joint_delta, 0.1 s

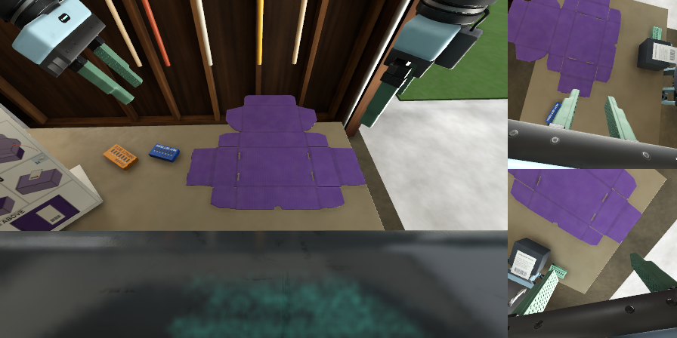R joints 137 49 -101 111 115 -94 16, 404 -224 1188, 0 2 -100, 71 -70 -1, 110. L joints 104 57 -65 104 115 -91 -37, 444 224 1188, 1 -49 -87, -100 0 -1, 40. Torso joints 488. Base. Head 0 56. Camera 124 -1 1399, 56 0 -83, 0 -100 0

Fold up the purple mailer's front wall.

R500500500499500500499500 L500499500499500500500500 B500490500 E500500
